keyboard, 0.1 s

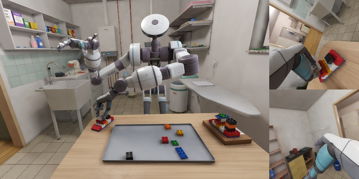R -402 -13 863, 11 54 -84, -85 -39 -36, 119, tips 21 -14 152, 30 130 154, 6 130 155. L -248 404 754, -26 87 -41, 88 4 -47, 13, tips 27 -34 153, 23 -79 155, 9 -56 79. Camera 482, -1 29 96, 100 5 0

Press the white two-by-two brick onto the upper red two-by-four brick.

L> a1 f1 s1 e1 x13 thumb -1 1 1
